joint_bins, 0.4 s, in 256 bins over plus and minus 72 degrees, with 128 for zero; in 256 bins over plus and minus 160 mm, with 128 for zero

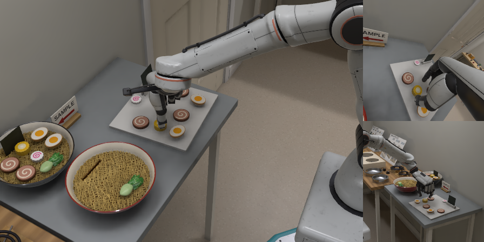R joints -13 18 106 -63 58 80, 657 20 67, 2 -1 -100, 60 -80 1, 31, tips 21 30 176, 22 103 178, 9 62 105, -14 57 94, -31 55 85. Torso joints 465. Camera 176 836 955, 32 -64 -70, -90 -44 -1

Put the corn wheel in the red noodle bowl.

128 129 129 127 126 130 57 128 128 128 128 128 128 128 128 128 128 128 128 128 128 128 128
